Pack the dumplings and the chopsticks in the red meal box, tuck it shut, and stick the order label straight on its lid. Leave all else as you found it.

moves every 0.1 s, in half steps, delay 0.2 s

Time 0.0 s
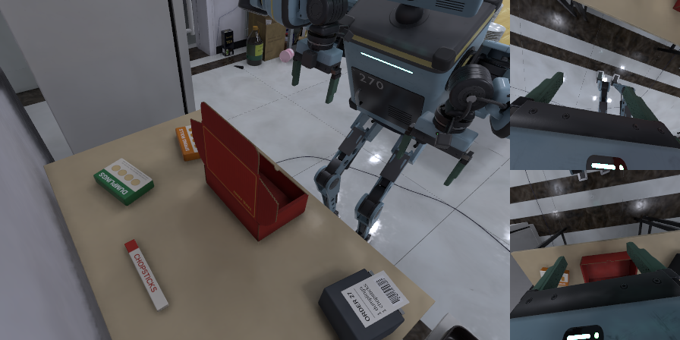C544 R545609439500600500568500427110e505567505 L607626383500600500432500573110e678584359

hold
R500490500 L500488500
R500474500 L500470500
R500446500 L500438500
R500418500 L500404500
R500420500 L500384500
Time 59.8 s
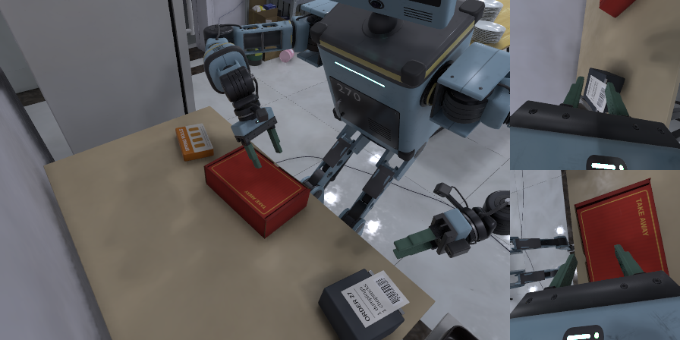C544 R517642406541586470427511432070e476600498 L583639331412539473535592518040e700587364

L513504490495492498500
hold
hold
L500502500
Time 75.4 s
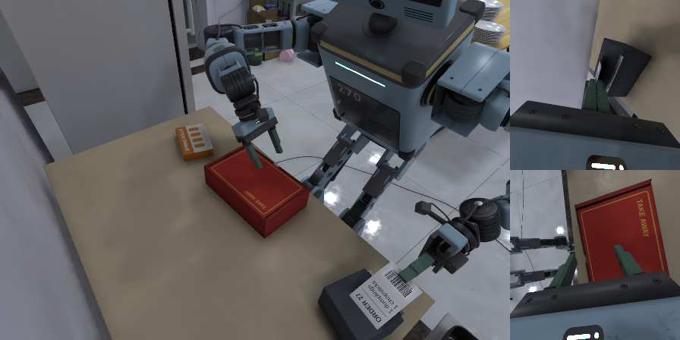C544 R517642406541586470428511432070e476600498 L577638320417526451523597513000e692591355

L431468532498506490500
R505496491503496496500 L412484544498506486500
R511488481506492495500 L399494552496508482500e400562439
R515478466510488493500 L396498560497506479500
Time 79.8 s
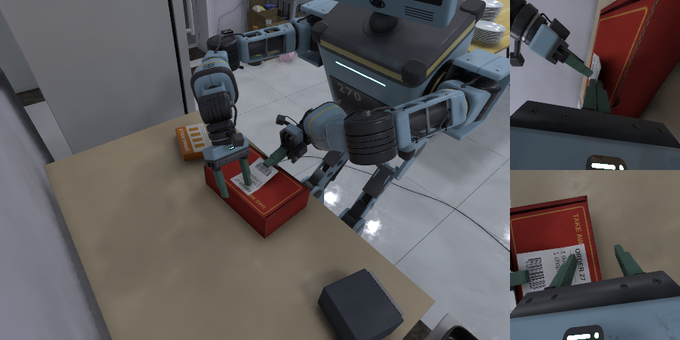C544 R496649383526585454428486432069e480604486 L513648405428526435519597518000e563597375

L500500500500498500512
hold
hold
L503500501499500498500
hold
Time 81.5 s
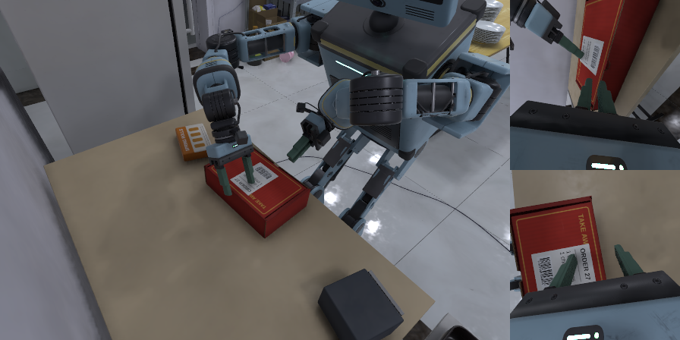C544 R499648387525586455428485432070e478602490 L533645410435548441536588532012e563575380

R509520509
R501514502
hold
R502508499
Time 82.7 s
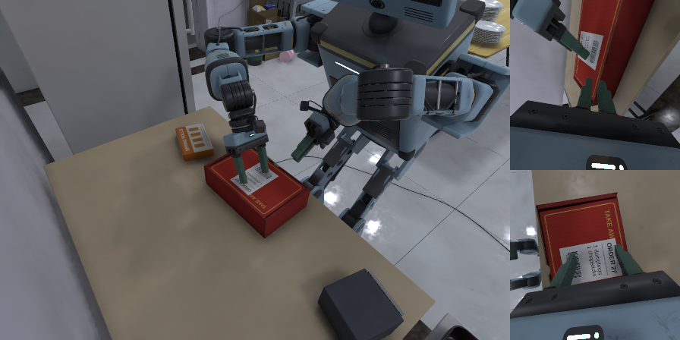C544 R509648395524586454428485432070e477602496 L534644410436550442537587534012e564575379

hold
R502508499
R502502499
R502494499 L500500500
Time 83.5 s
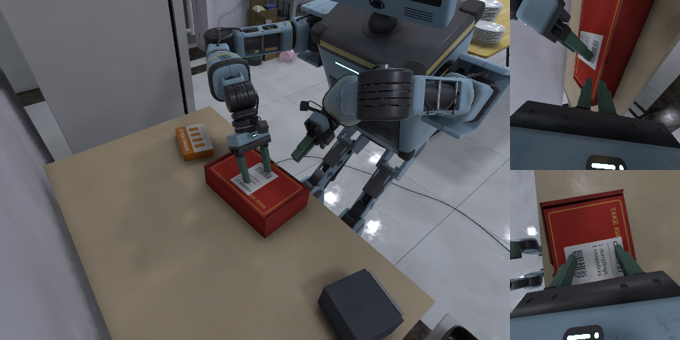C544 R509648396525586455428485432070e476602496 L534644410436550442537587534012e564575379

hold
R494486505500500500540 L502494495504500494540e511482490
R486472513 L503484488511500486540e528466476
R471456531 L509470476520498477540e557452438
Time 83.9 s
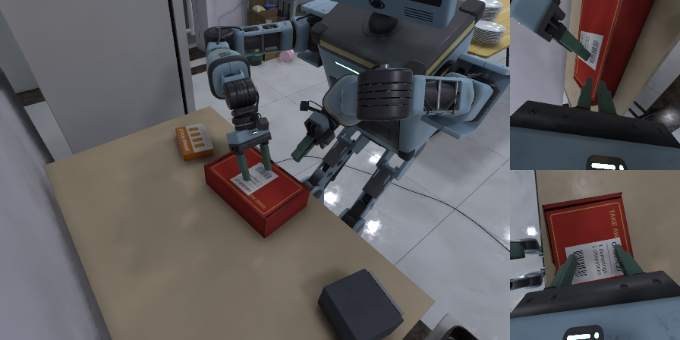C544 R509647396525586455428485432070e476601497 L534644410436550442537586534013e565573378

R453448551 L515460462526498470540
R437450569e491476575 L527458445529500469540
R430460577e494482582 L537460432527500472540
R430466577e499490582 L540464426522500476540
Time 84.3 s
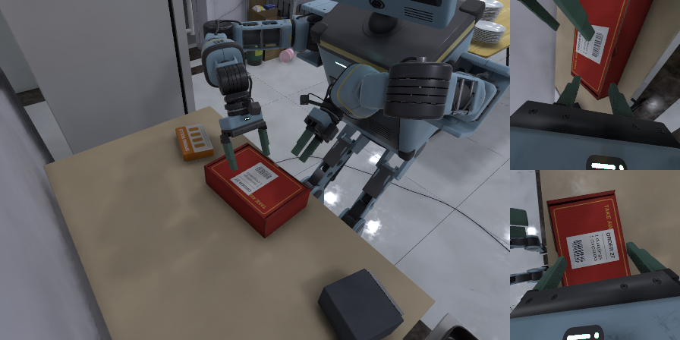C544 R501637405524586454428484432110e474596509 L536637403447570451551572547052e582564361

R435472573e502494570 L537470429519500480540
R450480554e503492549 L528478447513500485535
R470488534 L518488467508500489500
R485494516 L508494483
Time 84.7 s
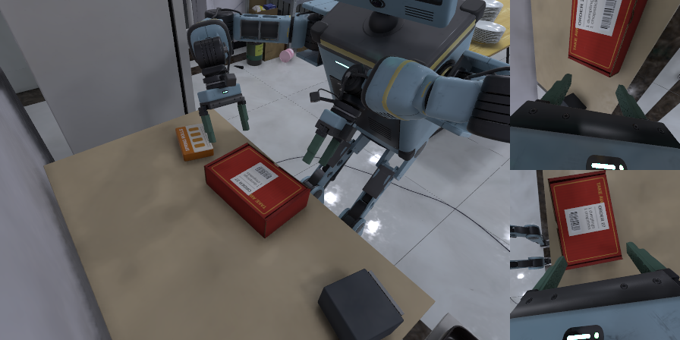C544 R486630421524586454428484433110e475594524 L545630389460584464562553557096e607562345

hold
hold
hold
hold
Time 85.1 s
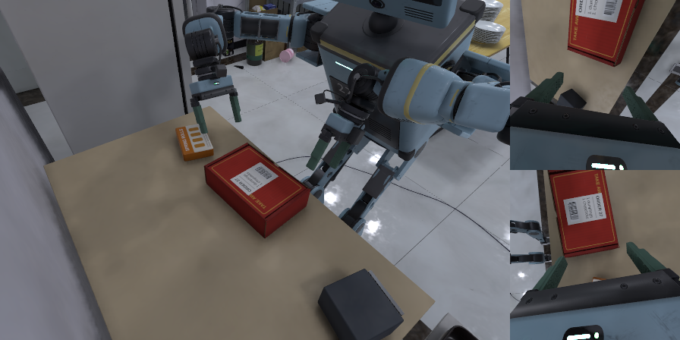C544 R483629424524586455428485432110e475594525 L547629386463587466564550558110e610562344

hold
hold
hold
hold
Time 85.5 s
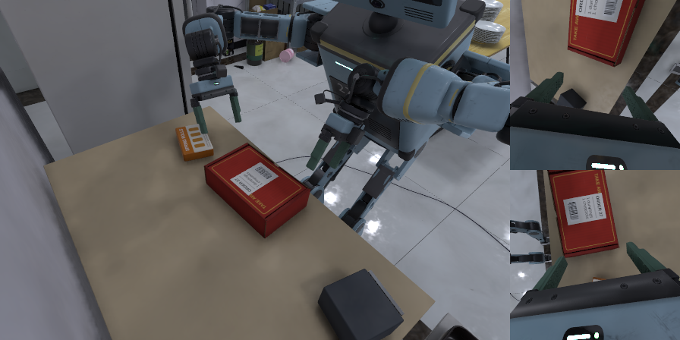C544 R484629424524586455428485432110e475594525 L547629386463587466564550558110e610562344

hold
hold
hold
hold
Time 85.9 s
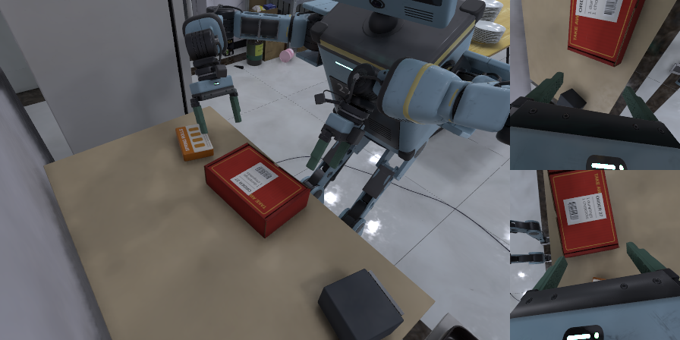C544 R484629424524586455428485432110e475594525 L547629386463586466564550558110e610562344

done
